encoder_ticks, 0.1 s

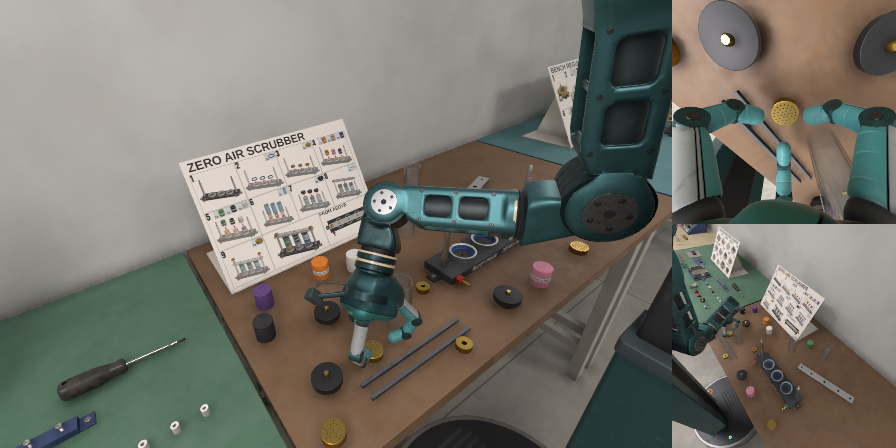R joints -36 -16 103 40 -84 94, 211 181 831, 0 0 -100, 48 -88 0, 49, tips 0 -32 136, 28 16 136, -28 16 136. Torso joints 811. Base. Camera -113 436 1336, 72 -45 -53, -57 -82 -8
1639,1871,3224,2502,1098,3121,49,0,-32,136,28,16,136,-28,16,136,811,0,0,2048

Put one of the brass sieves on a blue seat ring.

1640,1876,3200,2503,1112,3109,48,0,-32,136,28,16,136,-28,16,136,811,0,0,2048
